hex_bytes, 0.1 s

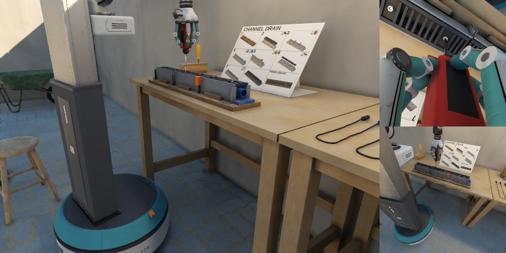R -14 29 1231, 1 100 5, -16 -4 99, 40, tips 0 -22 145, 26 -8 145, 21 25 147, -14 26 145, -15 -14 142. Base. Camera 1100, 0 34 94, 100 1 0

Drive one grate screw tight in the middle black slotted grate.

807806807800800800D82800800800800800800800800800800800800800800800800800800
